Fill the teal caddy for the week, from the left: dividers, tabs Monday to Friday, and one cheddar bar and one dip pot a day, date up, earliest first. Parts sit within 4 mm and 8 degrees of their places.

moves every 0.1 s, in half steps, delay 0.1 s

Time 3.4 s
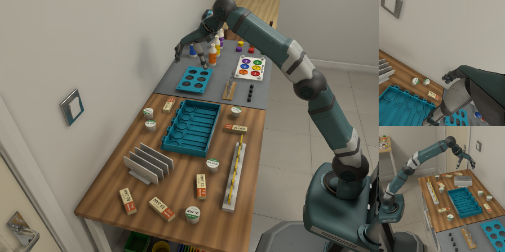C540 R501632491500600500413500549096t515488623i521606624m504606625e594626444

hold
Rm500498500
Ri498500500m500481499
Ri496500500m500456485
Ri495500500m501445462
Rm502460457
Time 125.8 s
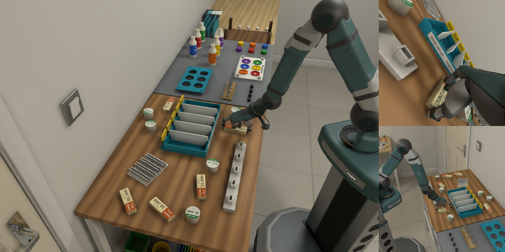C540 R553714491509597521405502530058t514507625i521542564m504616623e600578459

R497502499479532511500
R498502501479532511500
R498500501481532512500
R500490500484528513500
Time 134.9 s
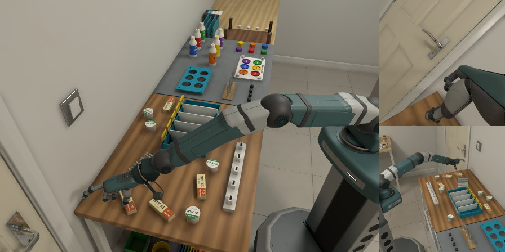C540 R433700386458590493411457482067t516503625i521542564m504627621e560631414

hold
hold
R500508500
R500520500
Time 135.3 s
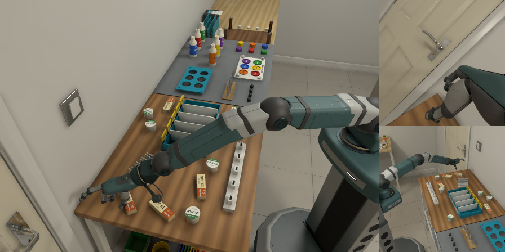C540 R433700386457590493412456482067t516503625i521542564m504627621e560631414

R500532500
R498536501
R498532501
R501526502
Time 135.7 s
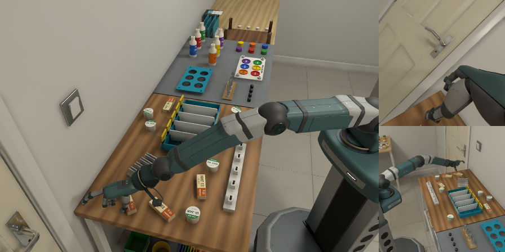C540 R433707386457590493412456482067t516503625i521542564m504627621e559637413

R511514503
R523506508
R533500512
R542500516
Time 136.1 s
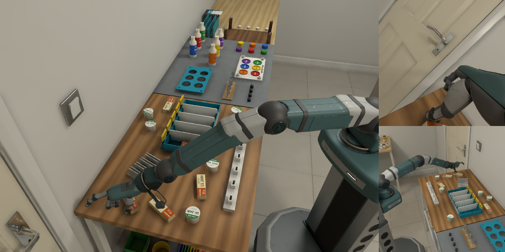C540 R437709387457590493412456482066t516503625i521542564m504627621e560632414

R545500521500502500500
R541498526
R536500531499504498500
R534500534499504498500
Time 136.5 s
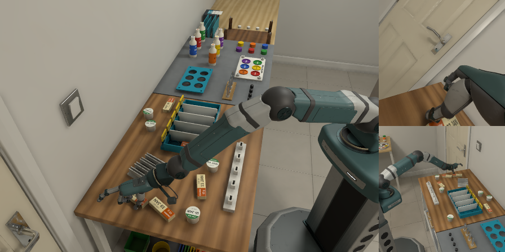C540 R445709392456590494412456484066t516503625i521542564m504627621e562621416

R530500541500504500500
R525500543502506499500
R518500538
R511498530499504498500
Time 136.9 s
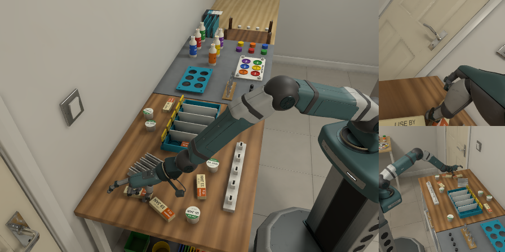C540 R451709400456590495411456486066t516503625i521542564m504627621e564615419

R506484515500502500500
R503472505
R501466502502500490500
R501468506502502478500
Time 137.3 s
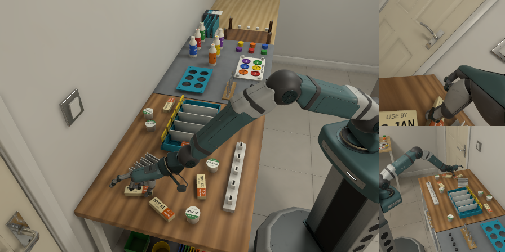C540 R452704402458591496410458487066t516503625i521542564m504627621e565611420

R502484512502502470500
R505500518504502464500
R506508520505502461500
R507508521505502461500
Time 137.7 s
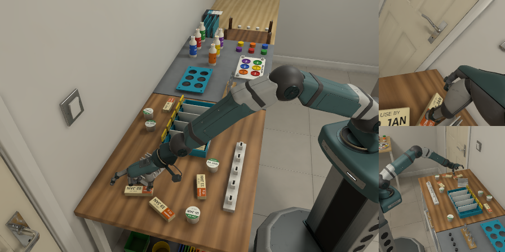C540 R453704406481598499403481488066t516503625i521542564m504627621e565611421

R508506519503502467500
R507506517502502474500
R503504510501502486500
R502502504
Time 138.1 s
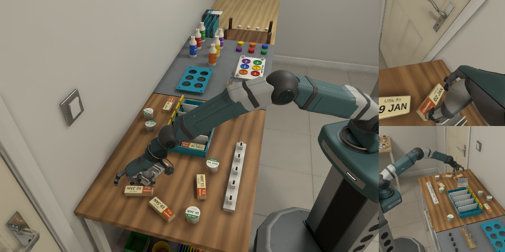C540 R455705409499600501401500489066t516503625i521542564m504627621e563615422

hold
R500498500500500500500
hold
hold
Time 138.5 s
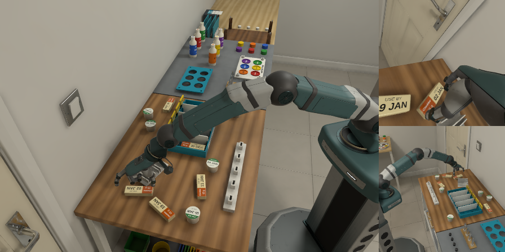C540 R455705409500600501401500490066t516503625i521542564m504627621e563615422

R505508502497504499500
R510516502496506500500
R510528502496506500500
R507534501
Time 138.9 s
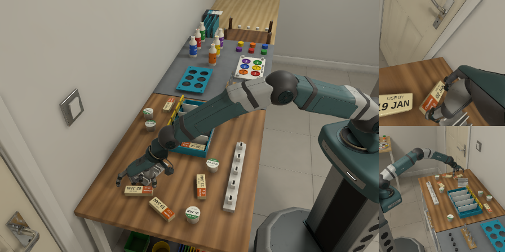C540 R457708409500600499400500493066t516503625i521542564m504627621e563615422

R503536501498502501500
R501526502498502501500
R503516501
hold
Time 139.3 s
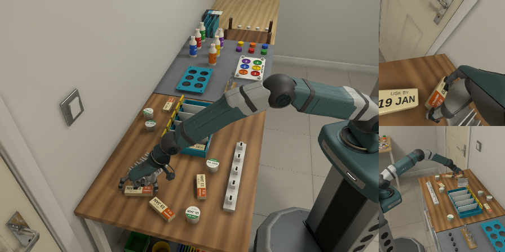C540 R457713409500600498400500494066t516503625i521542564m504627621e562617422

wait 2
Rt500504500m500490503
hold
Rm500491503
Rm500495501
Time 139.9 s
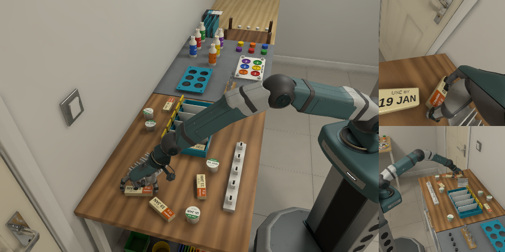C540 R457713409500600498400500494060t516506625i521542564m504618623e562617422

Rt499502500m500493502
Rt499503500m500491502
Rt498505499m500491502
Rt499507499m500491502
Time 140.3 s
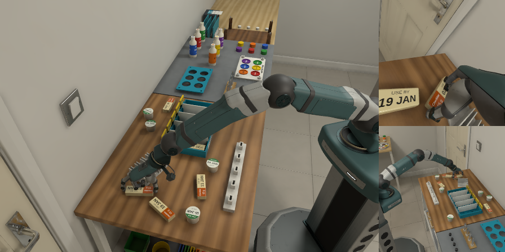C540 R457713409500600498400500494059t516504624i521542564m504615624e562617422

Rt499510499
Rt500513500m500492503
hold
hold
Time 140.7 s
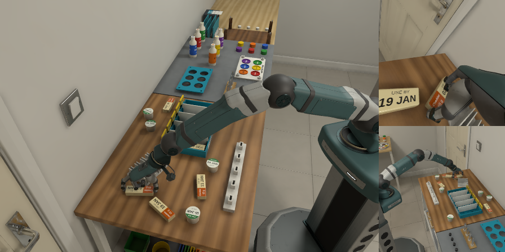C540 R457713409500600498400500494058t515506624i521542564m504616624e563617422

R496502497506492499500
R495502494513482500500
R494504489518474500500
R496504488521470500500
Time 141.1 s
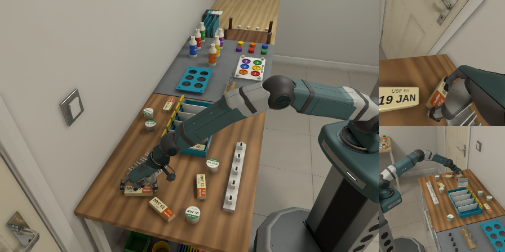C540 R457713409499600504401500486057t515507624i521542564m503617624e562619422

R496504488522468502500
R496506488522468504500
R495506487521468505500
R495504487521468505500
